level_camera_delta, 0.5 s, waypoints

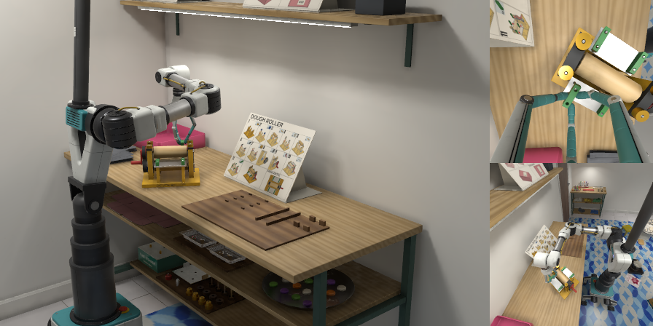R -280 711 2634, 0 100 1, -100 0 -9, 18, tips 0 -14 200, 13 8 199, -14 8 200. Base. Camera 1663, 0 29 96, 100 1 0

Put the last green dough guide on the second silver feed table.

R500519500501499500485t500509497i499493499m501493499 B500500500
